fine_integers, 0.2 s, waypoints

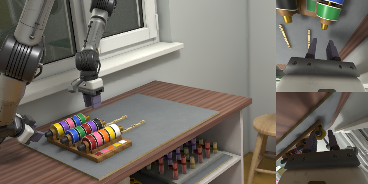R -258 -89 78, 12 83 -55, -74 44 50, 35. L -118 135 98, 0 0 -100, -86 51 0, 31. Camera 453 -1286 628, -25 92 -31, 97 23 -10
-25795,-8919,7833,-9197,22308,11176,3467,-11819,13516,9818,-15514,27312,-58,3133

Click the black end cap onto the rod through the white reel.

-26281,-9736,11732,-9176,22296,11167,4986,-10388,15827,13418,-15498,27299,-61,4989
